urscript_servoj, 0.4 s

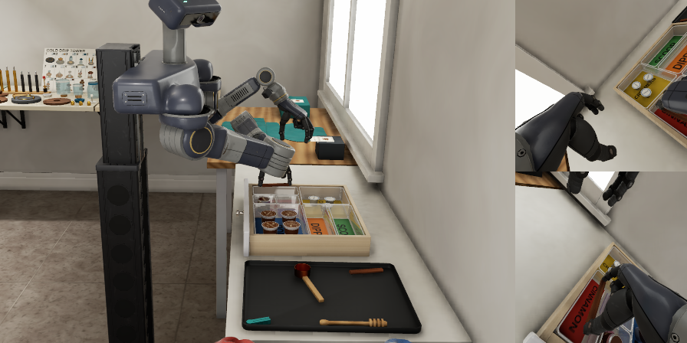R joints -43 70 -77 62 30 -94 93, 327 286 864, 0 -1 -100, 99 14 0, 60, tips 15 -4 125, 15 95 126, 6 45 63, -10 43 56, -22 42 51. L joints 93 62 -58 106 77 -90 -15, 397 421 982, 0 0 -100, -97 26 0, 70, tips 15 -4 124, 24 -89 126, 6 -89 125, -10 -40 66, -21 -39 60. Torso joints 541. Base. Camera 211 -1525 1531, 3 94 -33, 100 -2 2
servoj([-0.7489, 1.2264, -1.3461, 1.0875, 0.5195, -1.6481, 1.6179]) # right
rq_move(96) # right
set_thumb([0.015, -0.004, 0.125]) # right
set_index([0.015, 0.095, 0.126]) # right
set_middle([0.006, 0.045, 0.063]) # right
set_ring([-0.010, 0.043, 0.056]) # right
set_little([-0.022, 0.042, 0.051]) # right
servoj([1.6255, 1.0797, -1.0108, 1.8494, 1.3473, -1.5653, -0.2554]) # left
rq_move(68) # left
set_thumb([0.015, -0.004, 0.124]) # left
set_index([0.024, -0.089, 0.126]) # left
set_middle([0.006, -0.089, 0.125]) # left
set_ring([-0.010, -0.040, 0.066]) # left
set_little([-0.021, -0.039, 0.060]) # left
set_torso([0.541])
set_base([0.000, 0.000, 0.0000])

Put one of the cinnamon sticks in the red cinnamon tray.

servoj([-0.7599, 1.1598, -1.3682, 1.0426, 0.4673, -1.5721, 1.6484]) # right
rq_move(137) # right
set_thumb([0.015, 0.012, 0.127]) # right
set_index([0.016, 0.081, 0.127]) # right
set_ring([-0.010, 0.044, 0.055]) # right
set_little([-0.021, 0.041, 0.052]) # right
rq_move(67) # left
set_middle([0.006, -0.090, 0.125]) # left
